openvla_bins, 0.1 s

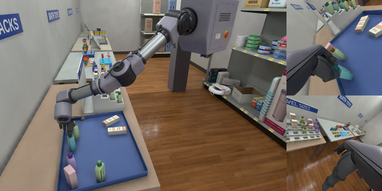R 211 -414 1469, -3 90 44, -70 -34 63, 96, tips 15 -12 123, 26 105 124, 5 106 125, -16 106 122, -40 102 103. L -397 206 971, -11 90 41, 30 43 -85, 17, tips 15 -29 125, 22 -60 125, 5 -61 125, -11 -40 66, -27 -38 59. Base. Camera 742, 3 -90 -44

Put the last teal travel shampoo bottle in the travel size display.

128 128 128 128 128 128 255 128 128 128 128 128 128 128 128 128 128 128 128 128 128 128 128 127 127 128 128 128 4 128 125 127 128 127 128 128 130 128 128 128 128 128 128 128 128 128 128
